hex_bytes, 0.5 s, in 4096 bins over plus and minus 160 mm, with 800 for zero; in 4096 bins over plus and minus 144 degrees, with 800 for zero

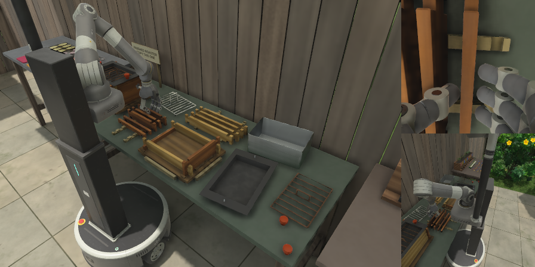R -346 948 1544, 0 100 0, 67 0 74, 21, tips 0 -23 176, 30 21 178, 0 21 178, -30 21 178. Base. Camera 1016, -2 59 80, 100 4 0

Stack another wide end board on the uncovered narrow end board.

800800800800800800EFA80083E8018007BF8018007BC8018007BA801800800800
